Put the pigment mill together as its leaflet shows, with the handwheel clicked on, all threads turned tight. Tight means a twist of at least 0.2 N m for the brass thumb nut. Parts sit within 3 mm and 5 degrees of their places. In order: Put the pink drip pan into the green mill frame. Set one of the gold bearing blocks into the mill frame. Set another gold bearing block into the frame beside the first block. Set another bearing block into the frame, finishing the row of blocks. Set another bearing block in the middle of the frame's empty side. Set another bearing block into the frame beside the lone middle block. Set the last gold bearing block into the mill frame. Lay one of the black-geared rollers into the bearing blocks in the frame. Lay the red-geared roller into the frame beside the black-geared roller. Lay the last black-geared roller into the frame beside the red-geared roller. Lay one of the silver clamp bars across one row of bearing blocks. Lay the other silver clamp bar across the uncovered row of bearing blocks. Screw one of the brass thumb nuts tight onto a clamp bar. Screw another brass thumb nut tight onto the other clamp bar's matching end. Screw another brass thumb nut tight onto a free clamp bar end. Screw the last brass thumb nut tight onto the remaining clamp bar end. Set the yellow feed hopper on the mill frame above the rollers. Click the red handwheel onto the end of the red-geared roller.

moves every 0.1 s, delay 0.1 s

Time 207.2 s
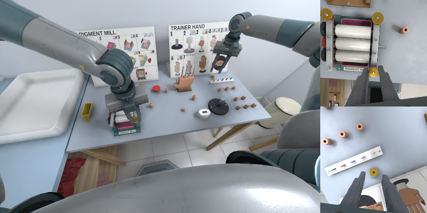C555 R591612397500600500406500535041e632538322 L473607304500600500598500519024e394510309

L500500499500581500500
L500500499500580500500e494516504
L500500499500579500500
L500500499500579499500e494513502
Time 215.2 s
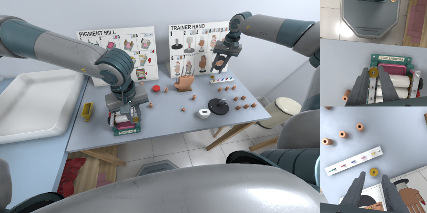C555 R591612397500600500406500535041e632538322 L473607304500600499408500460035e390524312

R499522498 L499499499501502499500
R499529498e497509504
R499529498 L498497499501501500500
R499522498 L495486498
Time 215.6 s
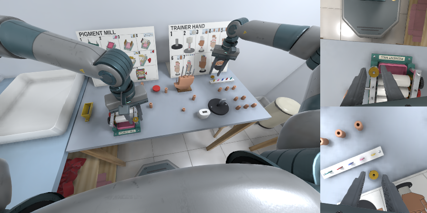C555 R591620397500600500406500535041e631540323 L473607304501600500408501462035e390524312

R499513499 L490474497
L476466494
R499501498500500500460 L460463491500500500540
L442467488500500500540e441489451
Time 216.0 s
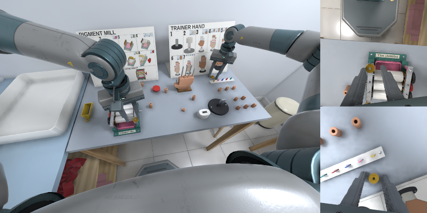C555 R591624397500600500406500535026e631542323 L467599302500600501408501462050e383519306

L431470487500500500540e430494439
L423477485500500500540e427503429
L421481484500500500538e429511423
R500499499 L419487483e433519418
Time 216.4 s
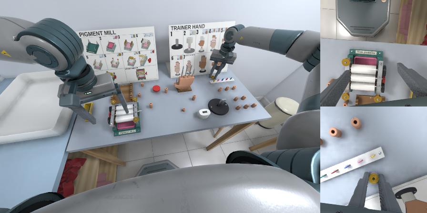C555 R591623397500600500406500535024e631542323 L443590298501600501408502462128e361518286

R500496499 L418491483e440524414
R500484499 L417495483499499501500e446529411
R499469499 L417498483e454532410
R495453495500498499500 L416500483e463533410
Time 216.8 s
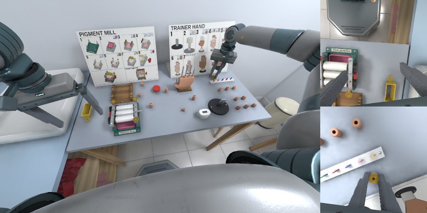C555 R591620397500600500406500535024e632541323 L421588294502600501408502461128e343526258

R490445489500496500500 L416502483
R478448476500489500500 L416503483
R467458463500481500500 L416503483
R455472450500475500500 L417503483
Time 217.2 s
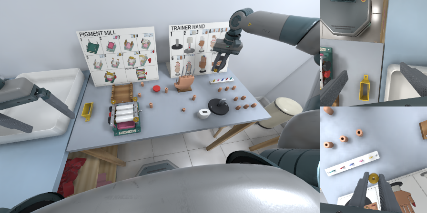C555 R586605392500600500404500526024e633535321 L395589289502600501408502461128e335537230

R447483442499471500500e504490494 L417503483
R442491437499469500500 L418504484
R439495436499467500500 L421504484
R436497438499467500500 L431503486
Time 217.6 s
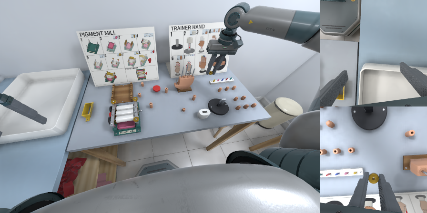C555 R569601374500600501400501495024e634532319 L371590285502600500408502461128e335546210

R434498440499467500500e480490517 L446502489
R431498443499467501500 L465501493
R429498446498467501500
R427498448498467501500
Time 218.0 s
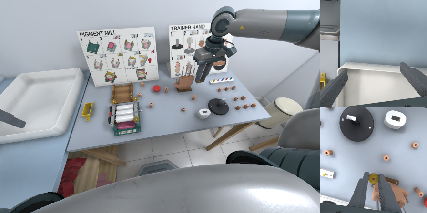C555 R549600357501600501408501461024e628529325 L357591282502600500408502461128e336548203

R425498450499467500500e447487537
R424498452499467501500e438485537
R423498453499467501500
R422498455499468501500
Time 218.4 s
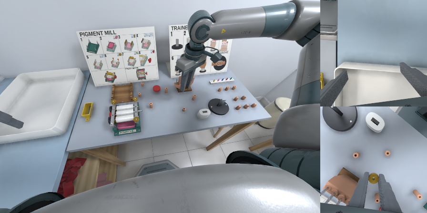C555 R526599342501600500427501431024e610524336 L356591282501600500408501461128e336548203

R422498456499468501500e419491533
R422498456499468501500e414490528
R422497456499467501500
R423497456500467501500
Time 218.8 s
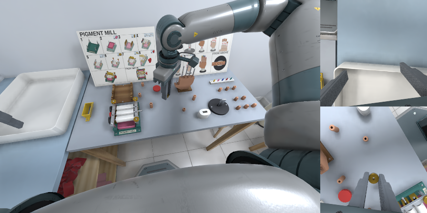C555 R502598329501600500455500411024e584521346 L357591282501600500408501461128e336548203

R423497457500467501500
R423497457500468501500e408498506
R423497457500468501500e407499499
R424498457500468501500e408500493
